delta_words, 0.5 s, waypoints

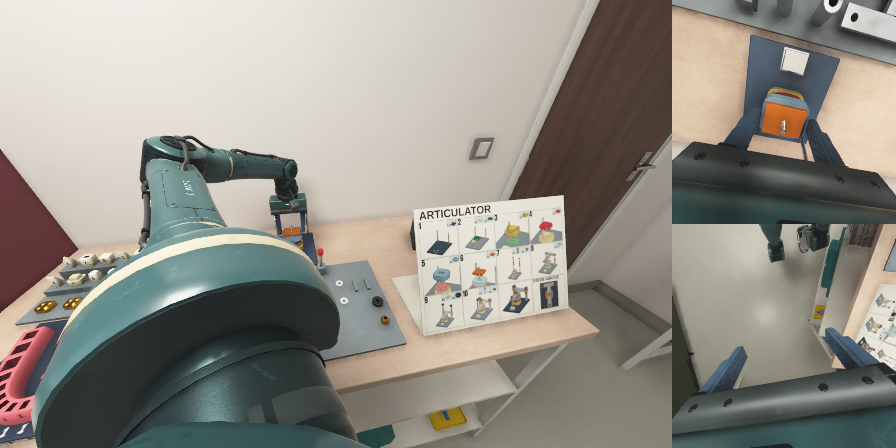R 386 141 -36, 0 100 0, -50 0 86, 110. L -149 419 629, 0 100 0, -98 0 -19, 65. Base. Head 60 32. Camera 513, 0 53 85, 100 0 0

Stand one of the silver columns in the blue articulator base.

R right 0 L right 3 up 26 near 82 ccw 22 close 31 E499500
